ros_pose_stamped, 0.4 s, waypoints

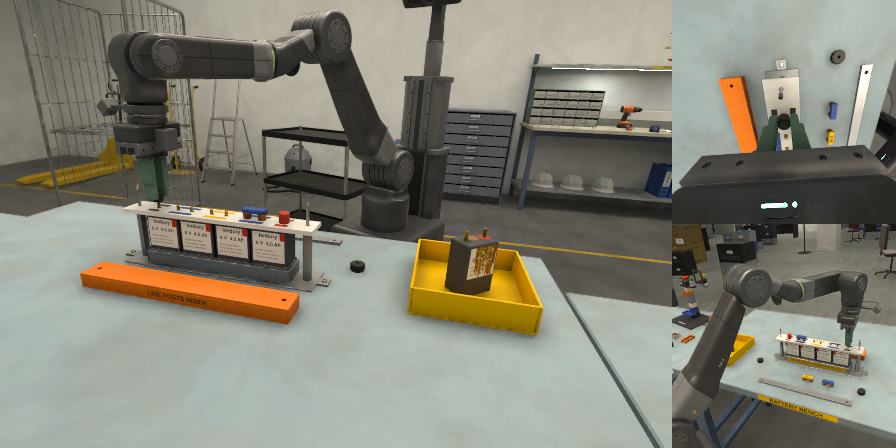R 709 -102 135, 0 0 -100, -92 -40 0, 17. Base. Camera 1039 566 321, -75 -58 -33, -62 78 3
pose: {position: {x: 0.7093, y: -0.1021, z: 0.1350}, orientation: {x: -0.837, y: 0.547, z: 0.001, w: 0.002}}
gripper: {position: 0.0175}
base: {forward: 0.0000, left: 0.0000, turn_left: 0.000}

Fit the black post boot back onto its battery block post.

pose: {position: {x: 0.7097, y: -0.1020, z: 0.1223}, orientation: {x: -0.837, y: 0.547, z: 0.001, w: 0.002}}
gripper: {position: 0.0005}
